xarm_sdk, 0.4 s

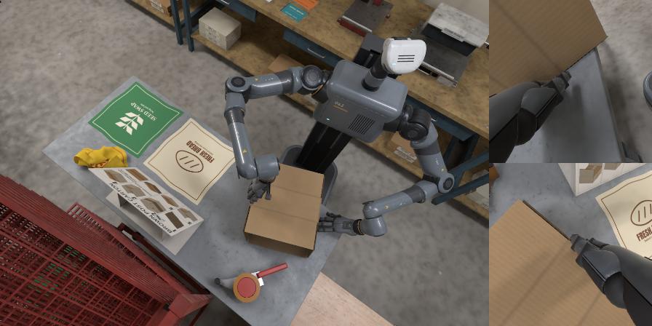R 534 -148 258, -16 65 -74, 16 -72 -67, 28, tips 58 103 74, 33 142 97, 6 152 102, -22 144 97. L 441 184 4, -3 12 -99, -23 97 13, 26, tips 58 -104 74, 33 -140 100, 6 -152 101, -22 -145 97. Base. Camera 921 -151 1299, -40 -13 -91, -45 89 7
right.set_servo_cartesian([533.8, -147.7, 257.9, -137.6, 0.8, 13.2])
right.set_gripper_position(246)
right.move_thumb(57.8, 103.1, 73.8)
right.move_index(33.3, 142.4, 96.7)
right.move_middle(5.6, 152.4, 101.8)
right.move_ring(-21.9, 144.3, 97.0)
left.set_servo_cartesian([441.1, 184.0, 4.0, 172.7, -0.3, -166.7])
left.set_gripper_position(232)
left.move_thumb(57.5, -103.5, 73.8)
left.move_index(33.0, -140.0, 100.0)
left.move_middle(5.6, -152.5, 101.0)
left.move_ring(-21.9, -144.6, 97.0)
base.move(0.0, 0.0, 0.0)

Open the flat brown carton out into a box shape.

right.set_servo_cartesian([531.6, -136.9, 256.6, -138.0, 0.5, 13.2])
right.set_gripper_position(239)
right.move_thumb(57.6, 103.2, 73.8)
right.move_index(33.4, 141.7, 97.5)
right.move_middle(5.6, 152.3, 101.9)
right.move_ring(-21.8, 143.8, 96.9)
left.set_servo_cartesian([441.3, 183.9, 2.9, 173.1, 0.0, -166.7])
left.set_gripper_position(223)
left.move_index(32.9, -142.6, 96.6)
left.move_middle(4.6, -152.4, 101.0)
left.move_ring(-22.3, -144.5, 97.1)
